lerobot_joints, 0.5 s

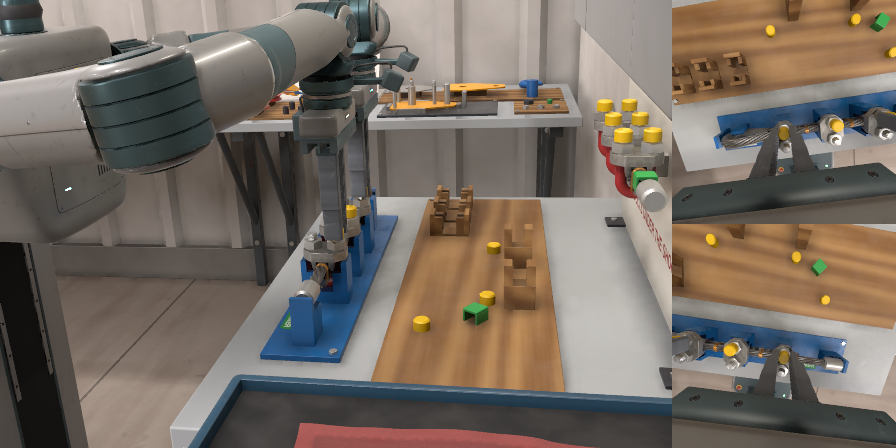R joints 98 26 -86 109 -81 95 -100, 541 -68 106, 0 0 -100, 6 -100 0, 19. L joints 95 33 -82 114 -82 98 -95, 530 122 107, 0 0 -100, 6 -100 0, 20. Torso joints 611. Camera 818 -1006 447, -27 91 -33, 96 26 -6
{"right_j1.pos": 97.8, "right_j2.pos": 25.9, "right_j3.pos": -85.9, "right_j4.pos": 108.9, "right_j5.pos": -81.2, "right_j6.pos": 94.8, "right_j7.pos": -99.8, "right_grip.pos": 15, "left_j1.pos": 95.1, "left_j2.pos": 33.2, "left_j3.pos": -82.0, "left_j4.pos": 114.0, "left_j5.pos": -81.9, "left_j6.pos": 97.9, "left_j7.pos": -95.1, "left_grip.pos": 16, "t1.pos": 610.9}

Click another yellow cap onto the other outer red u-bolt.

{"right_j1.pos": 97.7, "right_j2.pos": 25.9, "right_j3.pos": -86.0, "right_j4.pos": 109.0, "right_j5.pos": -81.3, "right_j6.pos": 94.8, "right_j7.pos": -99.7, "right_grip.pos": 25, "left_j1.pos": 95.2, "left_j2.pos": 33.2, "left_j3.pos": -81.9, "left_j4.pos": 114.1, "left_j5.pos": -81.8, "left_j6.pos": 97.9, "left_j7.pos": -95.0, "left_grip.pos": 0, "t1.pos": 611.8}
